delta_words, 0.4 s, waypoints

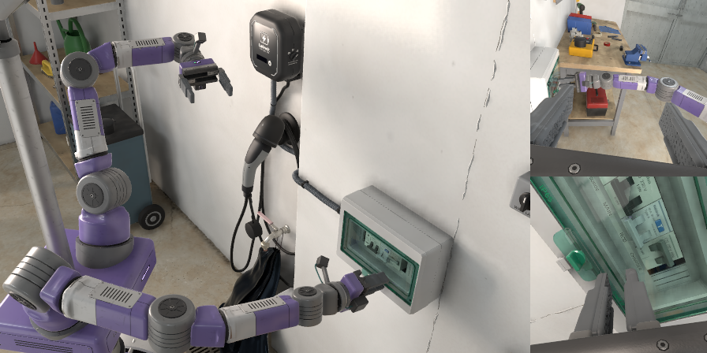R 281 946 966, 84 17 52, 30 -94 -16, 18. L -142 603 1308, 40 22 -89, -91 0 -41, 94. Camera 1891, 0 55 83, 100 0 0

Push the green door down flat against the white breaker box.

R left 29 down 14 away 6 tipnear 5 ccw 3 tipright 11 open 3 L right 1
